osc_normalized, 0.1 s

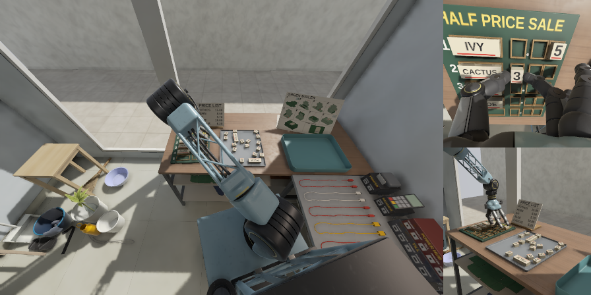R 811 158 55, -1 -4 -100, -25 -97 4, 23, tips 0 -25 175, 30 115 164, 0 22 178, -30 115 165. Camera 13 182 908, 60 -18 -78, -29 -96 0

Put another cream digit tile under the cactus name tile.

[0.003, -0.002, -0.011, 0.000, 0.000, 0.000, 0.89, 0.000, 0.000, 0.000, 0.000, 0.000, 0.000, 0.000, 0.000, 0.000, 0.000, 0.000, 0.000]
